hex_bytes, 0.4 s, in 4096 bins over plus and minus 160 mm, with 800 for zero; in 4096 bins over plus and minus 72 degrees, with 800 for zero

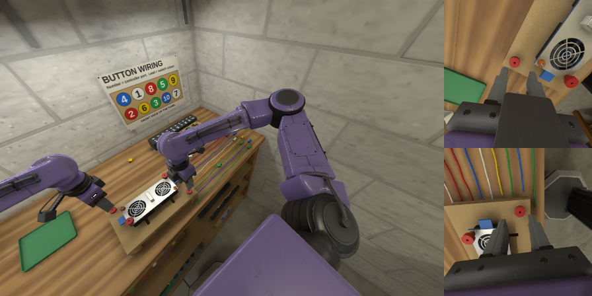R -141 514 301, 0 100 0, 80 0 -60, 36. L -414 514 215, 0 100 0, 91 0 -42, 36. Base. Camera 629, 0 72 69, 100 0 0

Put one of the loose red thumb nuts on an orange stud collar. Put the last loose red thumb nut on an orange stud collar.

80781D8477F680568D9CB80F7D58457FE7FD70A9EE800800800
